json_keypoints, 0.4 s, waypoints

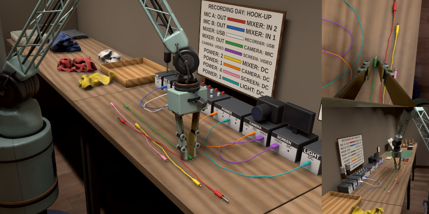R 598 -395 26, 2 -11 -99, -99 -17 0, 24. Base. Camera 106 -1404 686, 33 86 -40, 94 -35 1
{"arm": {"points": [595.9, -382.5, 145.0, 619.9, -391.5, 25.7, 576.0, -398.8, 25.7]}, "base": [0.0, 0.0, 0.000]}

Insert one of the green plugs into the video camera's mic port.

{"arm": {"points": [595.9, -382.5, 144.2, 612.1, -392.8, 24.9, 584.0, -397.5, 24.9]}}
